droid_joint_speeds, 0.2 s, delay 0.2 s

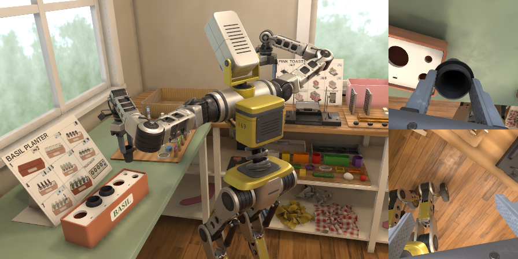R joints 2 105 32 120 -58 110 -141, 281 -349 1116, 0 0 -100, 0 -100 0, 110. L joints 84 123 -69 128 103 -101 43, 190 465 999, 0 -1 -100, 58 -81 1, 45. Torso joints 375. Base. Camera -1021 865 1583, 79 -47 -39, -53 -85 -6

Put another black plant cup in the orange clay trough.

[0.00, 0.00, 0.00, 0.00, 0.00, 0.00, 0.00, 0.00, 0.06, 0.40, -0.23, -0.33, -0.14, 0.04, -0.83, 0.66, 0.000, 0.000, 0.000, 0.00]
